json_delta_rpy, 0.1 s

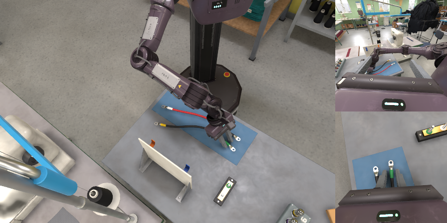R 644 -150 20, 46 25 -85, 47 -88 0, 24. L 319 9 425, 28 -91 -29, -96 -26 -11, 110. Base. Camera 947 -381 965, -47 3 -88, 23 97 -9

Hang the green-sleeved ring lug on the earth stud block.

{"right": {"position": {"x": -0.1, "y": 0.3, "z": 0.0}, "grip": 0.00}}
